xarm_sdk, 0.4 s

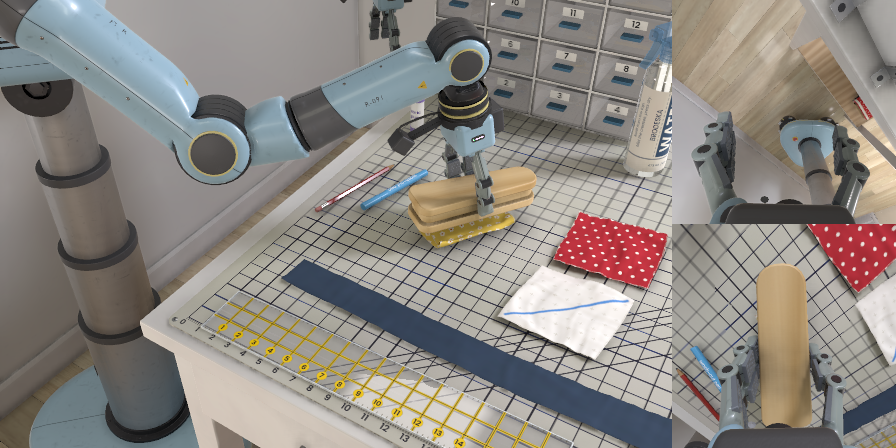R 596 -323 59, 17 2 -98, 11 -99 0, 54. L 615 241 30, 0 0 -100, 0 -100 0, 104. Camera 265 -1106 665, 13 78 -61, 98 -20 -4
right.set_servo_cartesian([595.8, -323.0, 58.5, -179.9, -10.1, 6.4])
right.set_gripper_position(442)
left.set_servo_cartesian([615.4, 241.1, 30.1, -179.9, 0.0, 0.0])
left.set_gripper_position(850)

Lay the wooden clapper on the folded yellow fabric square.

right.set_servo_cartesian([599.9, -326.6, 39.7, -179.9, -9.9, 8.5])
right.set_gripper_position(246)
left.set_servo_cartesian([615.1, 241.3, 30.3, -180.0, 0.0, 0.0])
